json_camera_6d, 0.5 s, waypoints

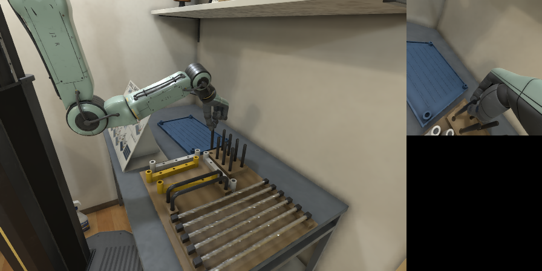R 42 -42 862, 0 87 49, 61 -39 69, 0, tips 19 43 148, 22 69 150, 8 52 81, -13 49 72. Base. Camera 524, 5 -88 -46
{"arm": {"position": [0.042, -0.042, 0.862], "rotation": [-0.792, -0.301, 0.532, 0.611, -0.391, 0.688], "gripper": 0.000, "thumb": [0.019, 0.043, 0.148], "index": [0.022, 0.069, 0.150], "middle": [0.008, 0.052, 0.081], "ring": [-0.013, 0.049, 0.072]}, "base": [0.000, 0.000, 0.000]}

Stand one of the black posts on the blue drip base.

{"arm": {"position": [0.016, -0.124, 0.923], "rotation": [-0.844, -0.229, 0.486, 0.537, -0.389, 0.749], "gripper": 0.000, "thumb": [0.021, 0.056, 0.145], "index": [0.023, 0.057, 0.146], "middle": [0.008, 0.053, 0.076], "ring": [-0.014, 0.050, 0.068]}, "base": [0.000, 0.000, 0.000]}
